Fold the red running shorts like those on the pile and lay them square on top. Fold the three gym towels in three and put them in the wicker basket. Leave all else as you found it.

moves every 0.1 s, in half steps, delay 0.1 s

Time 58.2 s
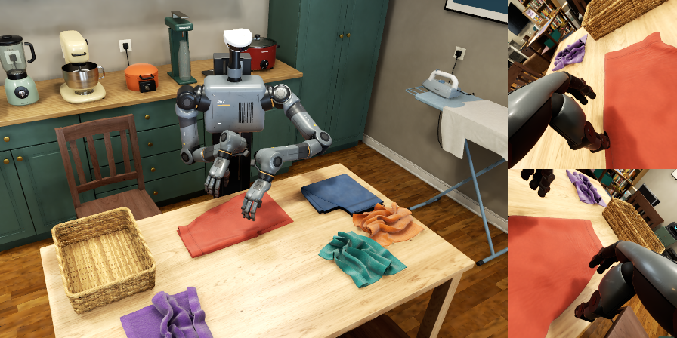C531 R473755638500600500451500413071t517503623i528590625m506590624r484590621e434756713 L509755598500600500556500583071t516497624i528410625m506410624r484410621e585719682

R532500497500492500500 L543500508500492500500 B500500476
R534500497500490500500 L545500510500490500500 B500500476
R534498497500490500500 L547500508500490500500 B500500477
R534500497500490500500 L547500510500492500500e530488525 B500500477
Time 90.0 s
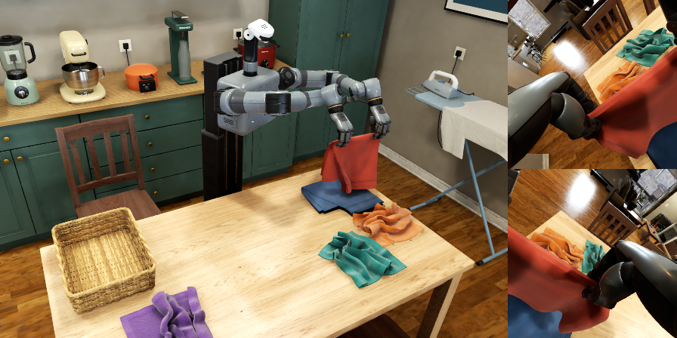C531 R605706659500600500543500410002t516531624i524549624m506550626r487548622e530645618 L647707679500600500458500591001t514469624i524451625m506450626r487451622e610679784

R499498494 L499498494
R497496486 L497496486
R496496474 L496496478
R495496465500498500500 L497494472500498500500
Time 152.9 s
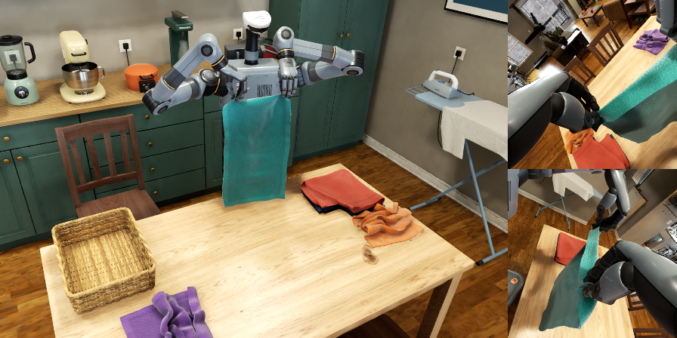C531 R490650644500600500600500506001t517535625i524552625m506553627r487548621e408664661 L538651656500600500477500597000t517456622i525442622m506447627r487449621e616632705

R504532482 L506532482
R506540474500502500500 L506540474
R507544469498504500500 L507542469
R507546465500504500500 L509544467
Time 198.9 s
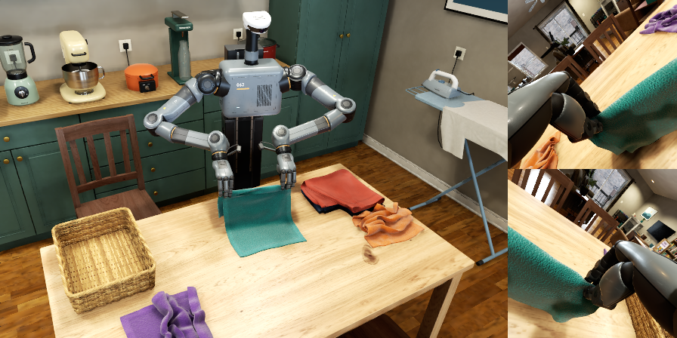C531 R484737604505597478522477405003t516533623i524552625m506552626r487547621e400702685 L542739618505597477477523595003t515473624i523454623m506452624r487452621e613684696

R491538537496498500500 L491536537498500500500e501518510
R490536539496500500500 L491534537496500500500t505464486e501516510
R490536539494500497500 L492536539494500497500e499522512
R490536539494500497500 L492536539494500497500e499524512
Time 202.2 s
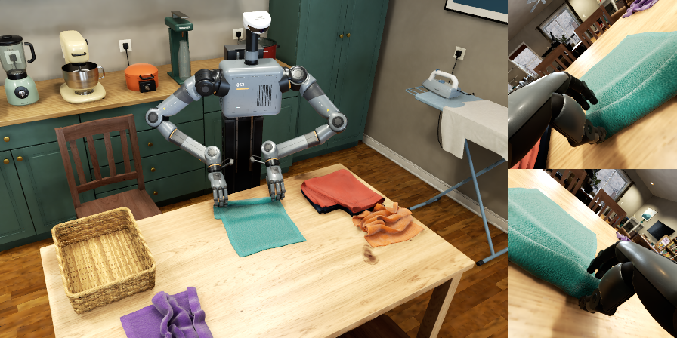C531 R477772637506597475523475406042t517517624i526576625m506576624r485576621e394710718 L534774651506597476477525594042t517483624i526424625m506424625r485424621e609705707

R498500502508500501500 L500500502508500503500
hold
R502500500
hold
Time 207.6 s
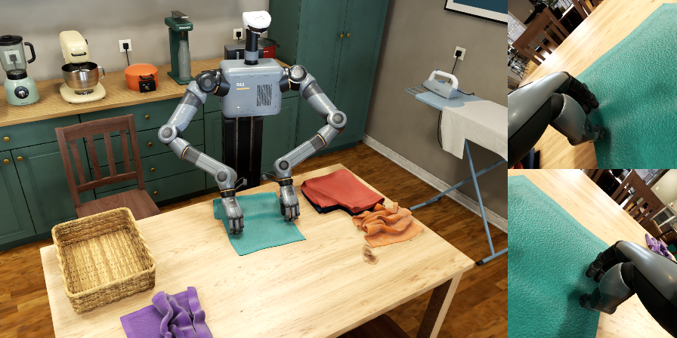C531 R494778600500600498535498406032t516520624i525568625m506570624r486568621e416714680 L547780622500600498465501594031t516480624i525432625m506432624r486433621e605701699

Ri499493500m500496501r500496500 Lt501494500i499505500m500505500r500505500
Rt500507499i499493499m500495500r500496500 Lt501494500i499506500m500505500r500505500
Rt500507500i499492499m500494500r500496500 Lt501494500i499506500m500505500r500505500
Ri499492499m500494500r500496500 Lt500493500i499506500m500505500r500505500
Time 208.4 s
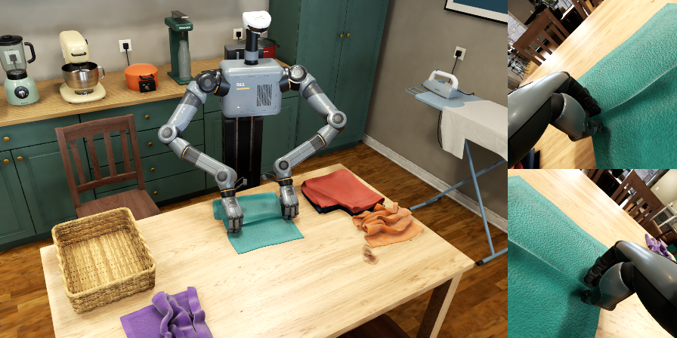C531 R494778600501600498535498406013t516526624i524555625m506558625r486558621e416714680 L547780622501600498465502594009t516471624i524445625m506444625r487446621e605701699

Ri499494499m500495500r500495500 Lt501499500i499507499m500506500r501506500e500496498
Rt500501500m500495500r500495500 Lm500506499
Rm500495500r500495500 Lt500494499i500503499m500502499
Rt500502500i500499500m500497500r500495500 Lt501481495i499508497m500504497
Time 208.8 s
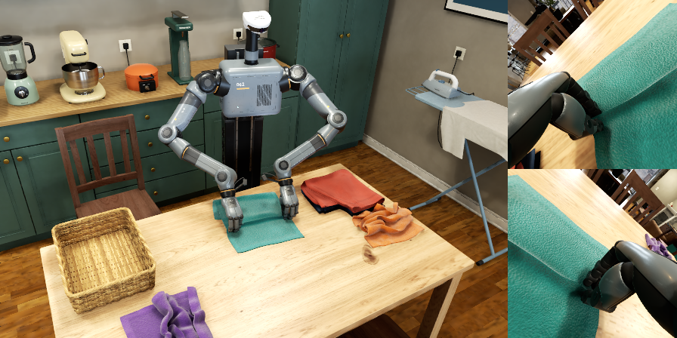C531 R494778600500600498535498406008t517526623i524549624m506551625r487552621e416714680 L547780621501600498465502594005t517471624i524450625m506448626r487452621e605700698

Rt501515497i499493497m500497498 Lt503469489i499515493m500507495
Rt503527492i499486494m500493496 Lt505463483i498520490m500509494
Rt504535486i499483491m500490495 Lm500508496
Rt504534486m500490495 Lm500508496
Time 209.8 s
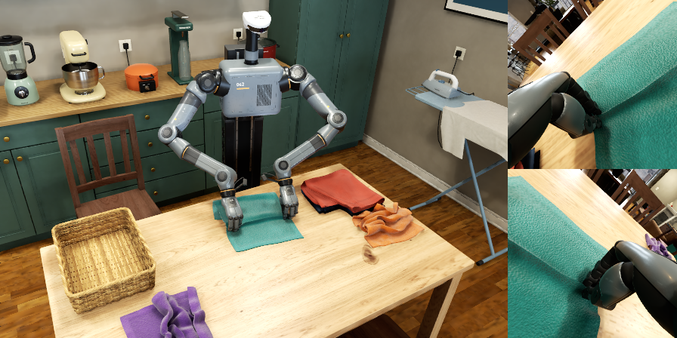C531 R494778600500600498535498406001t517531623i523547624m506550625r487548621e416714680 L547780622501600498465502594000t516466624i524450625m506450624r487453621e605700698

Lm500510495
hold
Lt505464483
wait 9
R500500498 L502498498
R500490498 L502488498
R500474498502498498500m500487493 L502472498
R498458500t504533485 L502456500500498500500
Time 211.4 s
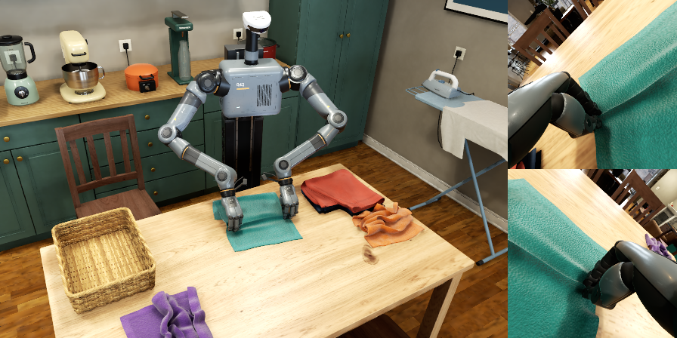C531 R494777600500600498535498406001t517532623i524548624m506551625r487548621e415714680 L547779622501600499465502594000t516466624i524451624m506450624r487453621e606700698

R498442500 L502442502502498500500e514472495
R500434500502500502500 L500436502502498500500e517466494
R500432500 L500432498
R500434500 L500432498502500500500
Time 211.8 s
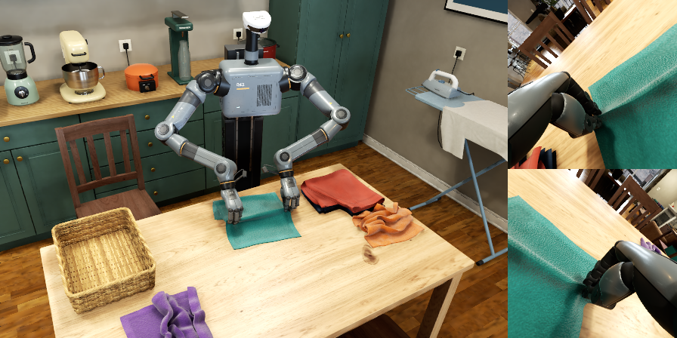C531 R494766600501600499536499407001t517532623i524548624m506551625r487548621e412710678 L547767622500600499464501593000t516466624i524451624m506450624r487453621e609695698

R498432500500502500500e487470485 L502432498502502500500
R498432500500504500500 L500432498500504500500
R500430500 L502432496500504500500
R500432500502504500500 L503432494502504500500e513462495
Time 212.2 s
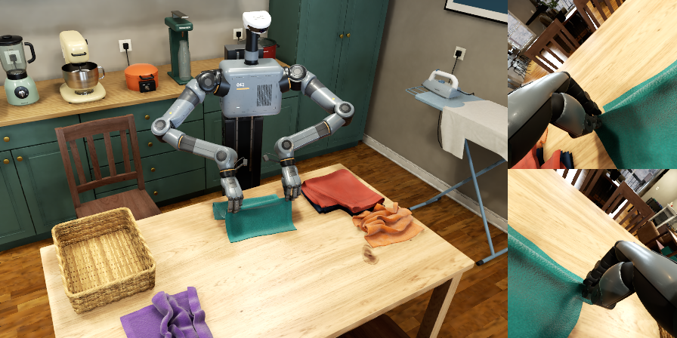C531 R493751600500600499535499406001t517532623i524548624m506551625r487548621e409704675 L547753621500600500465500594000t516466624i524451624m506450624r487453621e612688697

R500432500502504500500 L503432492500504500500e511458493
R500432498500504500500 L501432492500504500500e509464495
R500432500500504500500 L503432490500504500500
R500432500500504500500 L503434490500504500500
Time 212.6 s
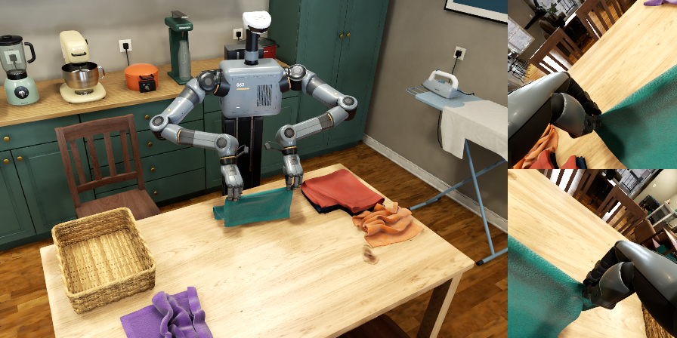C531 R493737600500600500532500405001t517532623i524548624m506551625r487548621e408700672 L548738620500600500468500595000t516466624i524451624m506450624r487453621e614681696

R498432498500504500500 L503434490500504500500
R498432498500504500500 L503434488
R501434494500504500500 L503432486500504500500
R503434492500504500500 L503434484e499466492
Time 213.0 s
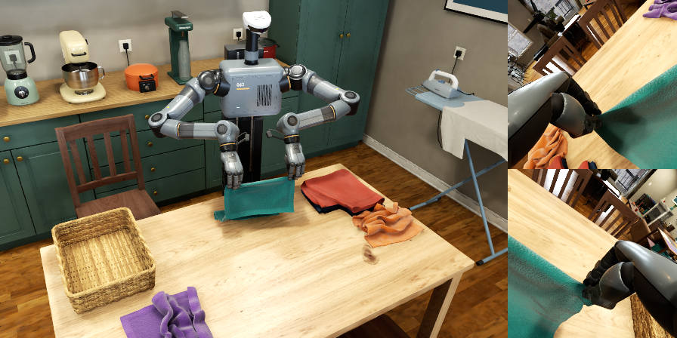C531 R493722600500600500529499404001t517532623i524548624m506551625r487548621e409695669 L548724617500600500470500596000t516466624i524451624m506450624r487453621e615675696

R503432488 L504434482500504498500e499460492
R503432486500504500500 L504434480e495466489
R503434484e517470473 L504434478500504500500
R504436482502504500500e514468475 L504434476
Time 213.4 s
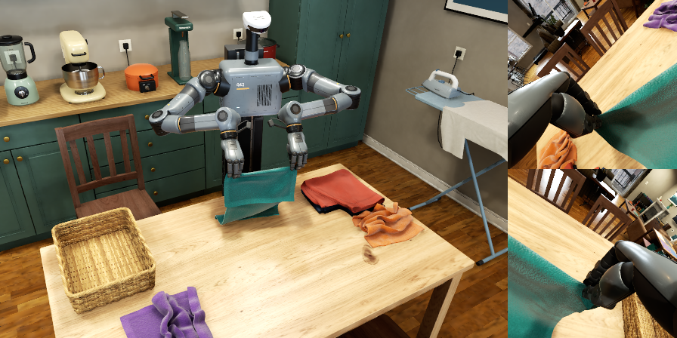C531 R493708598500600499527499404001t517532623i524548624m506551625r487548621e411690664 L549710613500600500473500596000t516466624i524451624m506450624r487453621e615667694

R504436480500504500500 L506436474500504500500
R504438480500504500500 L506440474500504500500
R504440476498502500500 L507440471
R505442472 L507442469498502500500
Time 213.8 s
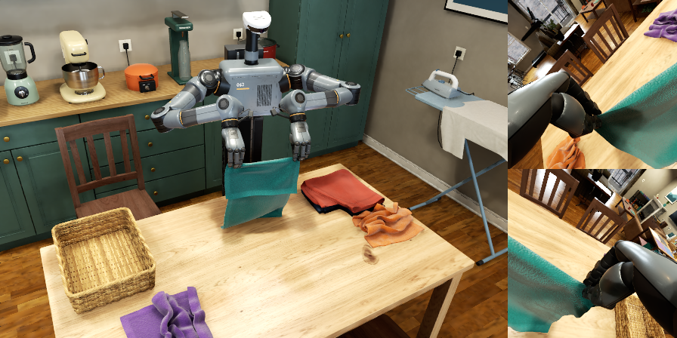C531 R494695594500600500524500403001t517532623i524548624m506551625r487548621e415684659 L550696608500600500476500597000t516466624i524451625m506450624r487453621e613662692

R507446467496502500500 L507444465496502500500
R509448463494500497500 L509448463494500497500
R509454463494500497500 L509456465494500497500
R507462467 L509464469
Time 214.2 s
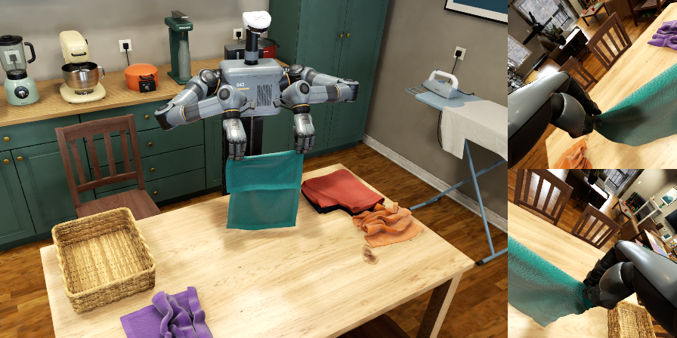C531 R496683587501600497524497403001t517532623i524548624m506551626r487548621e421678654 L552684600501600498477502597000t516466624i524451625m506450624r487453621e609657689

R506474474496500500500 L506472476496500500500
R504482482 L504480482
R503490492
L502496498
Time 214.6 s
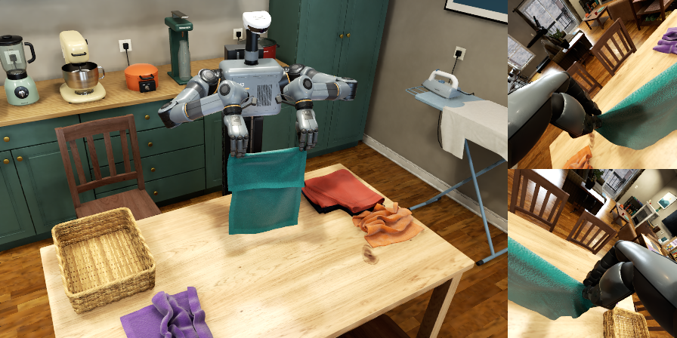C531 R497677581501600495524495403001t517532623i524548624m506551626r487548621e425675651 L553678594501600495477505597000t516466624i524451625m506450624r487453621e607655686

hold
hold
hold
hold
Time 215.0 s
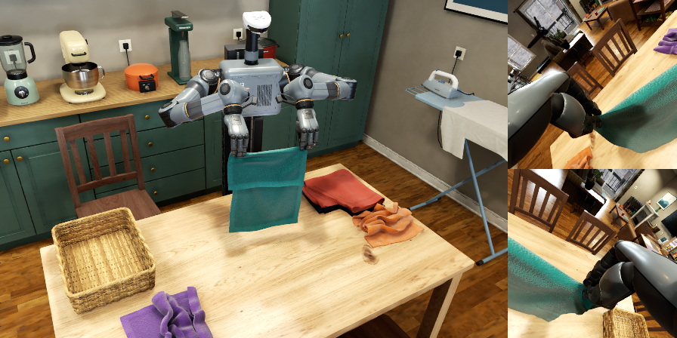C531 R497676581501600495524495403001t517532623i524548624m506551626r487548621e425675651 L554678594501600495477505597000t516466624i524451625m506450624r487453621e607655686

hold
hold
hold
hold
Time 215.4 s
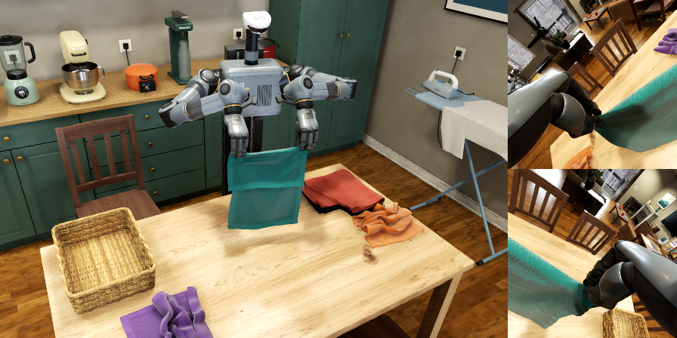C531 R497676581501600495524495403001t517532623i524548624m506551626r487548621e425675651 L554678594501600495477505597000t516466624i524451625m506450624r487453621e607655686

hold
hold
hold
hold
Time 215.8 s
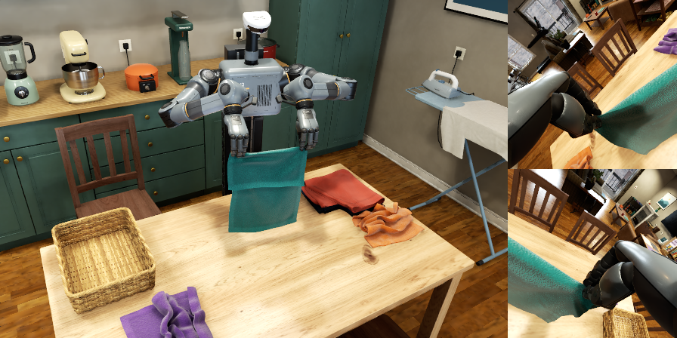C531 R497676581501600495524495403001t517532623i524548624m506551626r487548621e425675651 L554678594501600495477505597000t516466624i524451625m506450624r487453621e607655686

hold
hold
hold
hold
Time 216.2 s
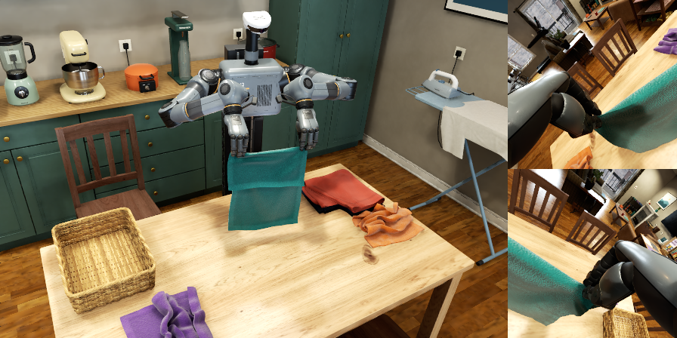C531 R497676581501600495524495403001t517532623i524548624m506551626r487548621e425675651 L554678594501600495477505597000t516466624i524451625m506450624r487453621e607655686

hold
hold
hold
hold
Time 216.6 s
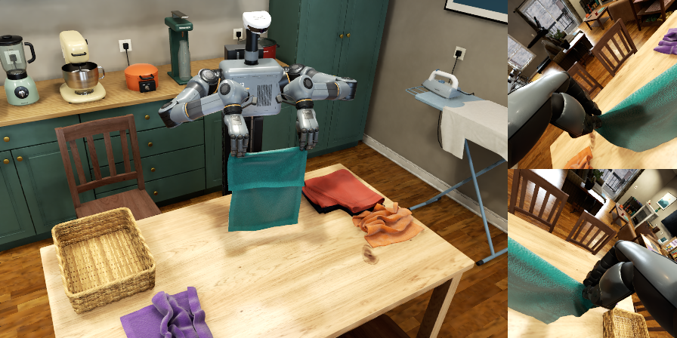C531 R497676581501600495524495403001t517532623i524548624m506551626r487548621e425675651 L554678594501600495477505597000t516466624i524451625m506450624r487453621e607655686

hold
hold
hold
hold
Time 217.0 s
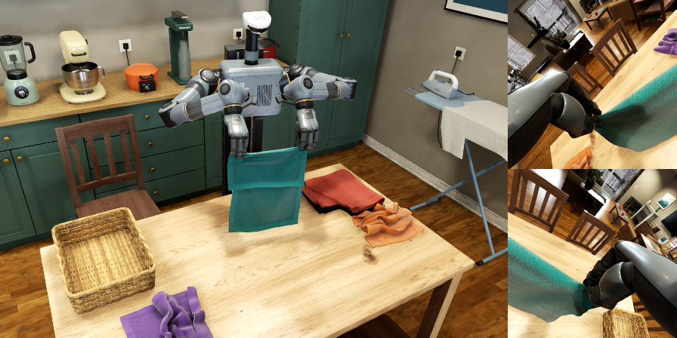C531 R497676581501600495524495403001t517532623i524548624m506551626r487548621e425675651 L554678594501600495477505597000t516466624i524451625m506450624r487453621e607655686

hold
hold
hold
hold
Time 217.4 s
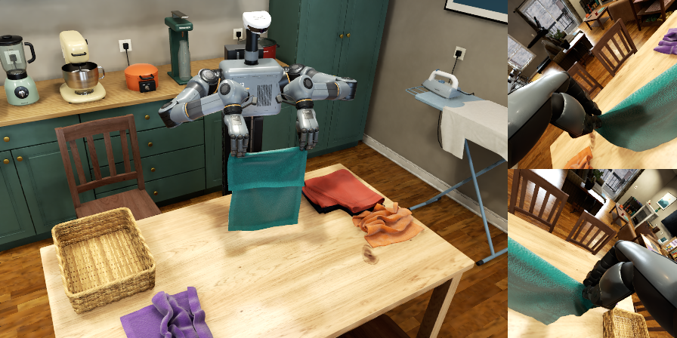C531 R497676581501600495524495403001t517532623i524548624m506551626r487548621e425675651 L554678594501600495477505597000t516466624i524451625m506450624r487453621e607655686

hold
hold
hold
hold
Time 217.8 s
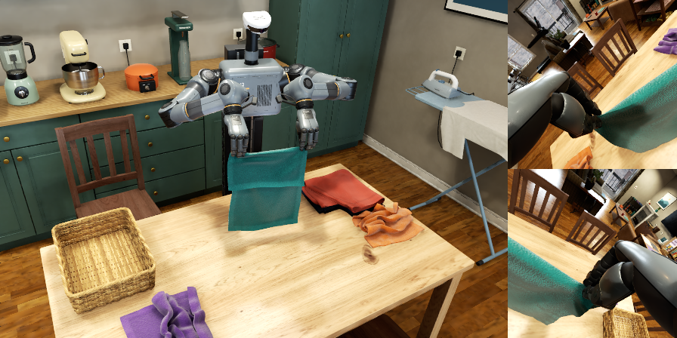C531 R497676581501600495524495403001t517532623i524548624m506551626r487548621e425675651 L554678594501600495477505597000t516466624i524451625m506450624r487453621e607655686

hold
hold
hold
hold
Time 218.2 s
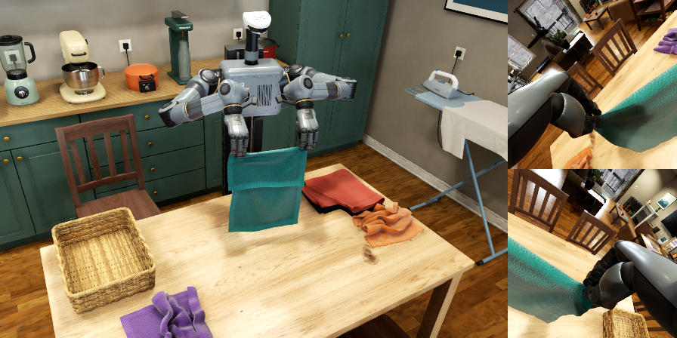C531 R497676581501600495524495403001t517532623i524548624m506551626r487548621e425675651 L554678594501600495477505597000t516466624i524451625m506450624r487453621e607655686

hold
hold
hold
hold
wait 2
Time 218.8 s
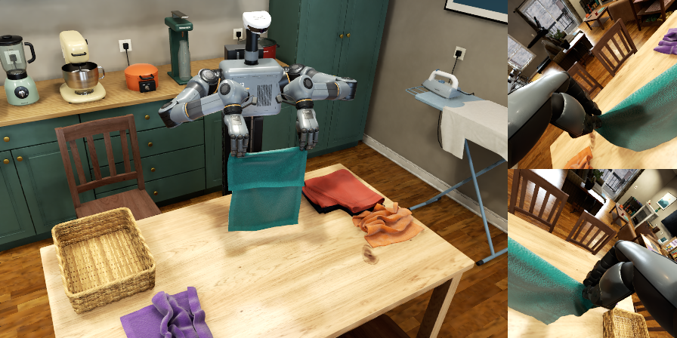C531 R497676581501600495524495403001t517532623i524548624m506551626r487548621e425675651 L554678594501600495477505597000t516466624i524451625m506450624r487453621e607655686

hold
hold
hold
hold
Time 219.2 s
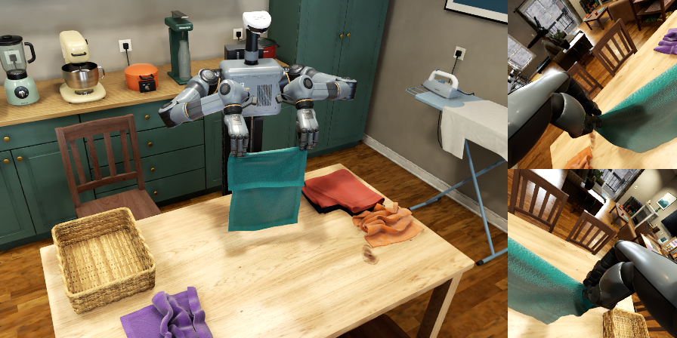C531 R497676581501600495524495403001t517532623i524548624m506551626r487548621e425675651 L554678594501600495477505597000t516466624i524451625m506450624r487453621e607655686

R501500494 L500500496
R501500488498500500500 L501500488498500500500
R504502480496500500500 L504502480496500500500
R506504476496500500500 L506504474496500500500
R507504471496500500500 L509506471496500500500e489496491
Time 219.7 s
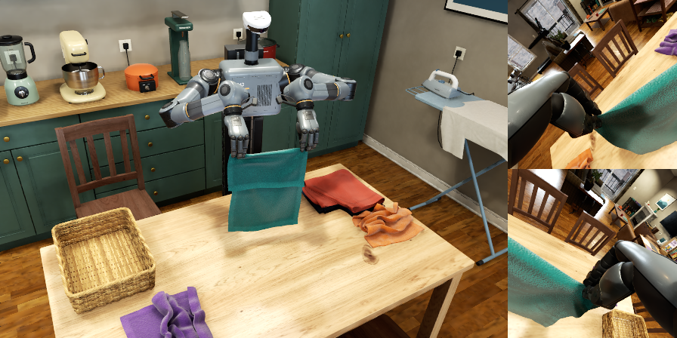C531 R498677578502600494524493403001t517532623i524548624m506551626r487548621e426675651 L554678592501600494477506597000t516466624i524451625m506450624r487453621e606655686

R507506465494500499500 L509504465494500497500
R509508463494500497500 L509506463494500497500
R509508463494500497500 L509508463494500499500
R508506463494500499500 L509508463494500499500
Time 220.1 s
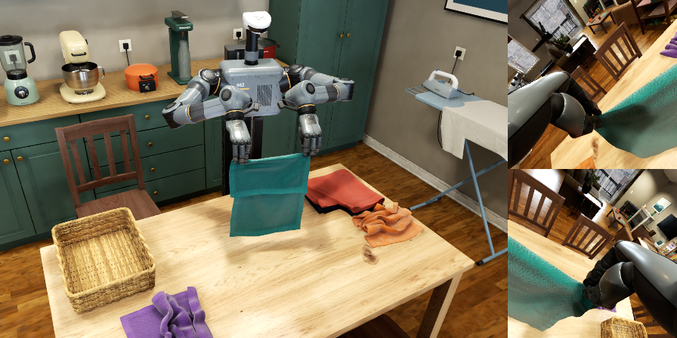C531 R499678572502600491524491403001t517532623i524548624m506551626r487548621e429675649 L556679585503600491477509597000t516466624i524451625m506450624r487453621e603655684

R508508463494500499500 L509508463
R508510463 L509510463496500500500
R508512463496500500500 L508510463494500499500
R508512463494500499500 L509512465494500497500
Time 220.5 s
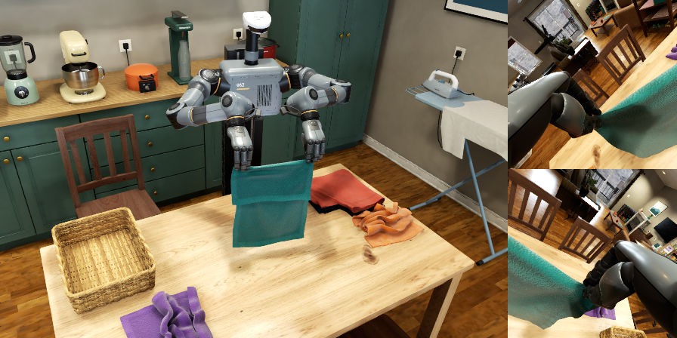C531 R502680562503599487524487404001t517532623i524548624m506551626r487548621e434674648 L558681576503599488477513596000t516466624i524451625m506450624r487453621e599657681

R509512465494500499500 L509512465
R507510471 L509510469496500500500
R504508476496500498500 L506510474496500500500
R504508482 L506508482
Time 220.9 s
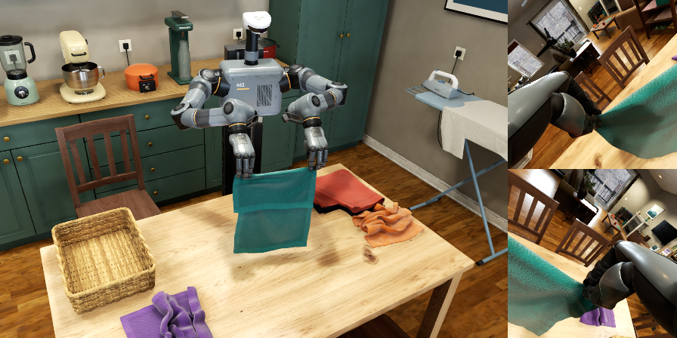C531 R503682555503599485524484404001t517532623i524548624m506551626r487548621e439674647 L560684568504599485477516596000t516465624i524451625m506450624r487453621e595658678

R503506488 L503504488498500500500
R501502494
R500500498 L500500500498500500500
hold
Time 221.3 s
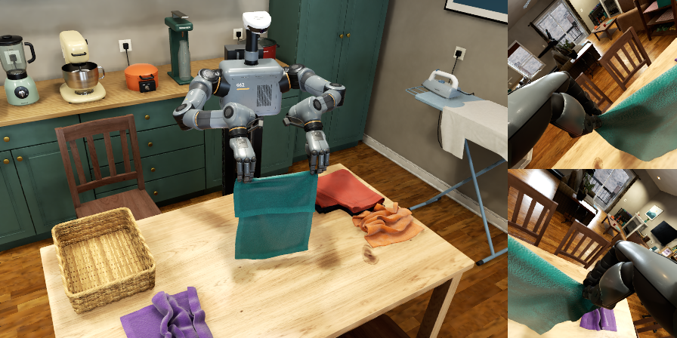C531 R504684551504599484524483404001t517532623i524548624m506551626r487548621e440674646 L560685565504599484477517596000t516465624i524451625m506450624r487453621e593659677

hold
hold
hold
hold
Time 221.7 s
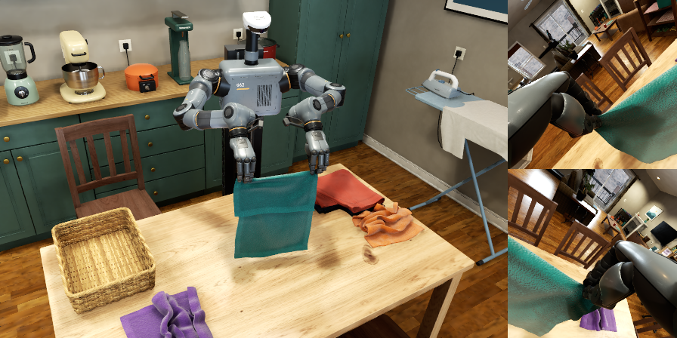C531 R504684551504599483524483404001t517532623i524548624m506551626r487548621e441674646 L560685565504598483477518596000t516465624i524451625m506450624r487453621e593659677

hold
hold
R499504506 L500504504
R497508510e486500503 L499508510
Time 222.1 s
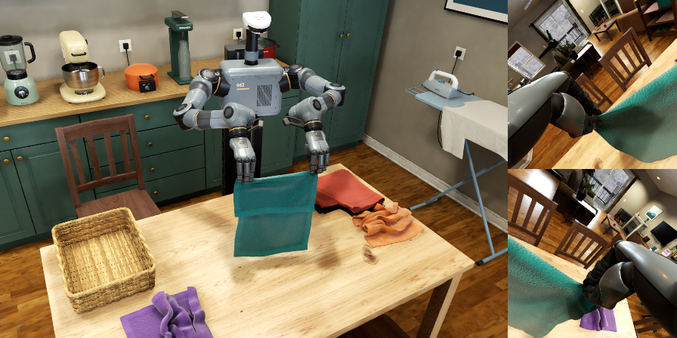C531 R504684551504599483524483404001t517532623i524548624m506551626r487548621e441674646 L560685565504598483477517596000t516465624i524451625m506450624r487453621e593659677

R497514516 L497514516
R494518522 L496518522
R493522528 L495524528e525506514
R493524531 L493524533
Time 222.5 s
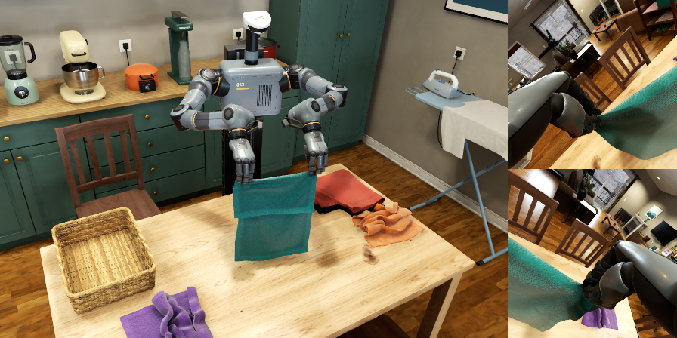C531 R503687554504599483523483404001t517532623i524548624m506551626r487548621e437676647 L560688568504598483477518596000t516465624i524451625m506450624r487453621e596661679

R491522535 L491522537502500500500
R490520539502500500500 L491520537504500500500
R490518541504500502500 L490518539
R490518539 L492518541504500500500
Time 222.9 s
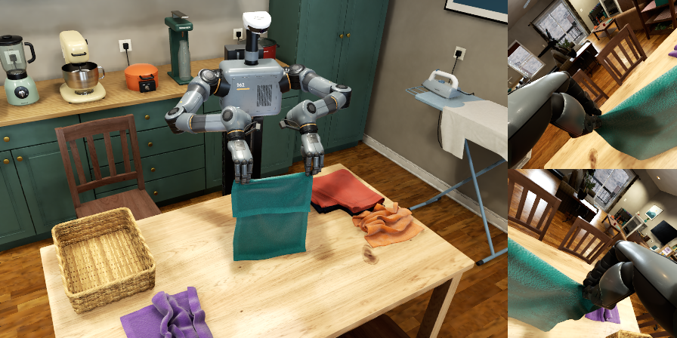C531 R502692562504599483523483404001t517532623i524548624m506551626r487548621e430681650 L558693575504599484477517596000t516465624i524451625m506450624r487453621e601662682

R490518539504500500500 L490518539
R490518539504500500500 L492520537504500500500
R491522537 L491522537
R491524535504500500500 L491522535504500502500
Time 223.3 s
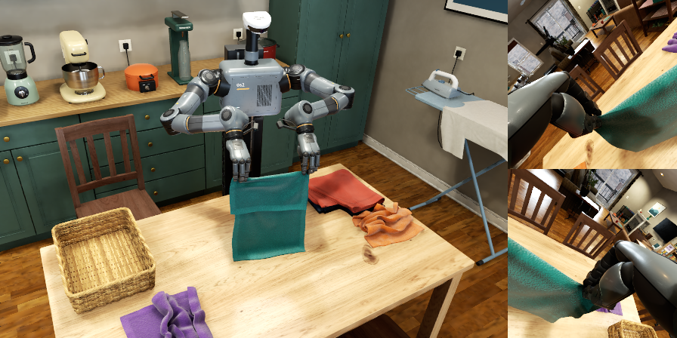C531 R500696570504599486523485404001t517532623i524548624m506551626r487548621e425684654 L556697584504599486477515596000t516465624i524451625m506450624r487453621e606665685

R493526533504500500500 L491526533e515504513
R493526531 L493526533
R493528531504500502500 L493528533504500500500
R493530533 L493530531
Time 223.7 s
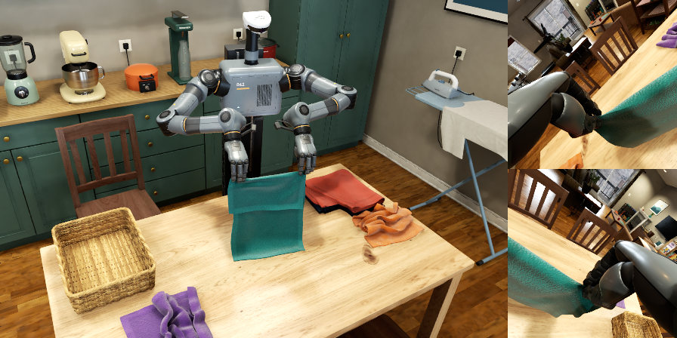C531 R498701578503599487523487404001t517532623i524548624m506551626r487548621e420687657 L554703591503599487477513596000t516465624i524451625m506450624r487453621e609666688

R491530531504500500500 L493530529504500500500
R491530531 L493532531
R493530531504500500500 L493530531504500500500
R493532531 L493532531
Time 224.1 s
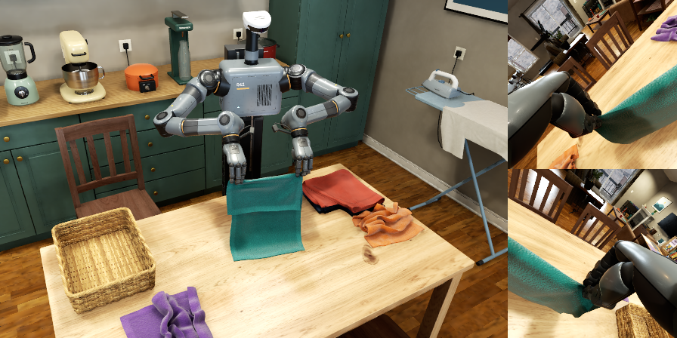C531 R496708585503599490523489403001t517532623i524548624m506551626r487548621e416690661 L552709598503599490477511597000t516465624i524451625m506450624r487453621e612669691

R493532529 L493532529
R493532529504500502500e480506516 L493532529504500500500
R491532529 L493532529
R491532531504500500500 L493532531504500502500
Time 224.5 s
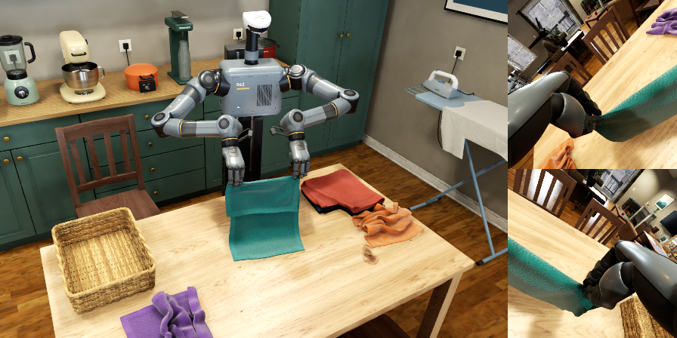C531 R495715591502600492524491403001t517532623i524548624m506551626r487548621e412693665 L551716605502600492477508597000t516465624i524451625m506450624r487453621e613672693

R493532531504500500500 L491530531e507510511
R493532531 L493530531504500500500e505508509
R493532529504500500500 L493532529e505510509
R493532529 L493532529504500500500e505512509
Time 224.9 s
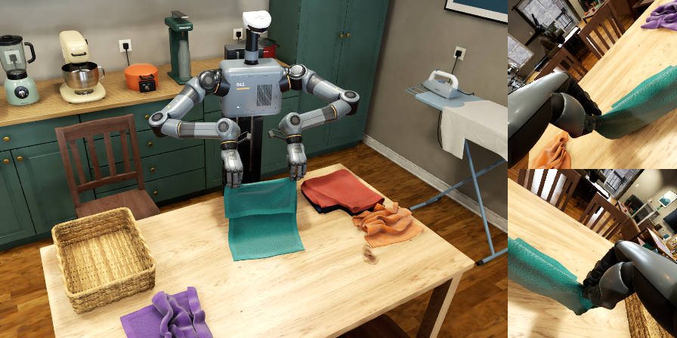C531 R493722598502600494523494403001t517532623i524548624m506551626r487548621e409695669 L549723612501600494477506597000t516466624i524451625m506450624r487453621e615675696

R493532529504500502500 L493532529e507510511
R491532531 L493532529504500500500e505514511
R491530529504500500500 L493530529e505514511
R493532529504500500500 L493532529504500502500
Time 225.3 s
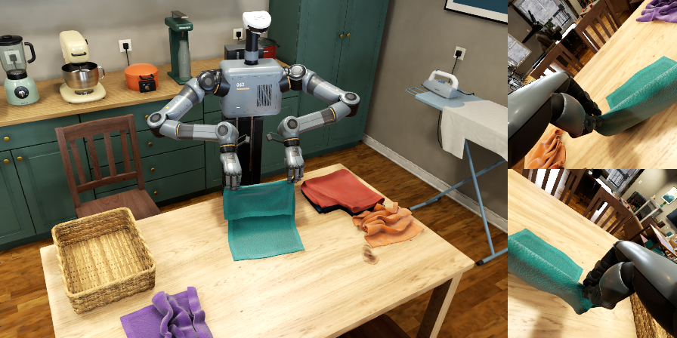C531 R491728604501600496523496403001t517532623i524548624m506551626r487548621e406697673 L548730618501600497477504597000t516466624i524451625m506450624r487453621e616678697

R493532529 L493532529
R493532529504500502500 L493532528502500500500
R494528526 L494528526502500500500
R494524520 L494524522504500500500
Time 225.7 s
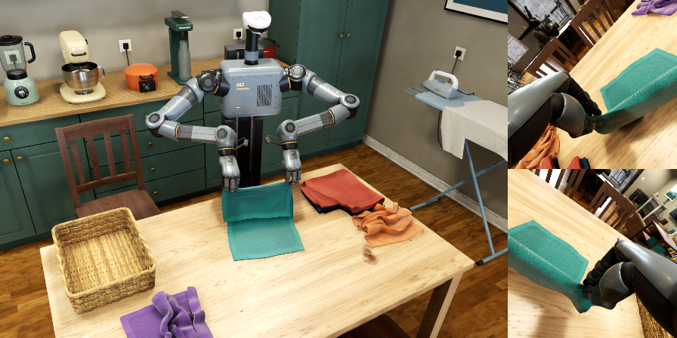C531 R490735611500600499523499403001t517532623i524548624m506551626r487548621e403699677 L546737624500600498477502597000t516466624i524451625m506450624r487453621e617681700

R497518516502500500500 L497518516
R497512512 L497512510
R497506506
R500502502 L500502502
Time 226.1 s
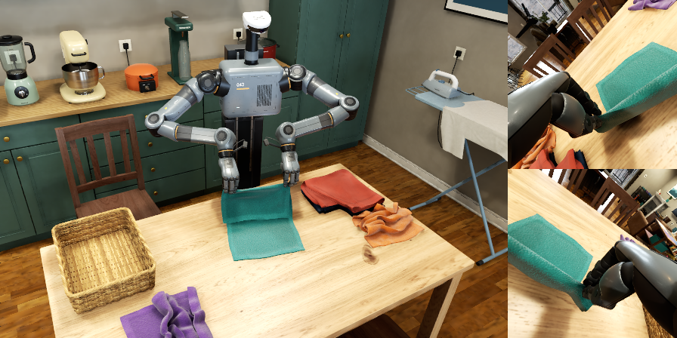C531 R489739614500600500523500403001t517532623i524548624m506551626r487548621e402700680 L545741628500600500477500597000t516466624i524451625m506450624r487453621e617683701

hold
hold
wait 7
R500500496 L502500496
R503502490 L503502490
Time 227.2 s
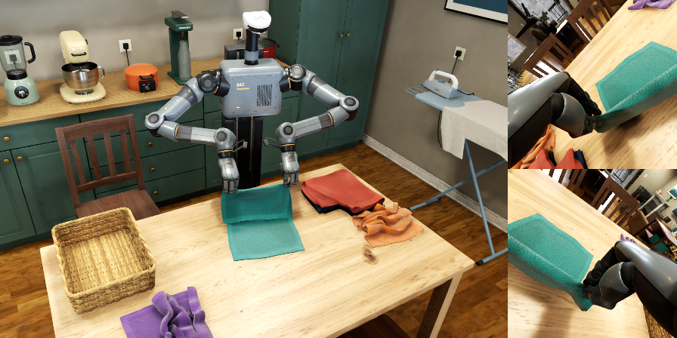C531 R489740614500600500523500403001t517532623i524548624m506551626r487548621e402700680 L545741628500600500477500597000t516466624i524451625m506450624r487453621e617684701

R504506482 L504504482
R504508476 L506506474
R507508469 L507508469
R509508465 L509508465e491496487
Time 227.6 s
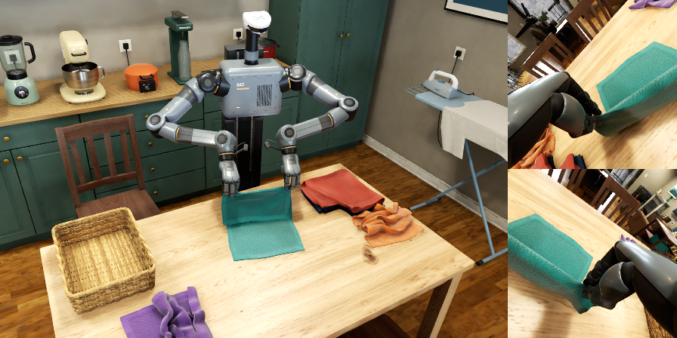C531 R490741610500600500523500403001t517532623i524548624m506551626r487548621e404701678 L546742624500600500477500597000t516466624i524451625m506450624r487453621e616684700

R509508463 L509508463
R509508463 L509508463
R508506463 L509506463
R508506463 L509506463
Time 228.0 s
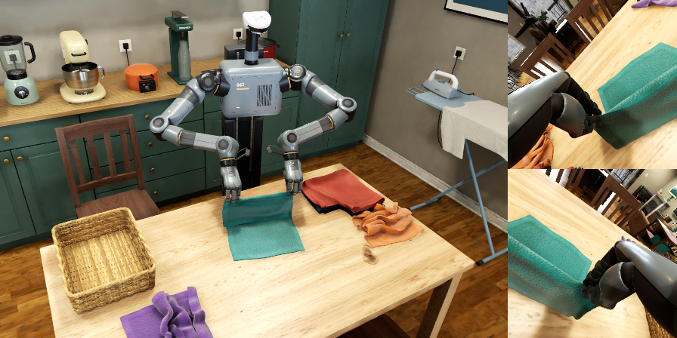C531 R492743603500600500523500403001t517532623i524548624m506551626r487548621e408702674 L548744617500600500477500597000t516466624i524451625m506450624r487453621e614684697

R508506463e518496480 L509504463
R509504463 L509504463
R510504461 L510504461
R509506463 L509506463
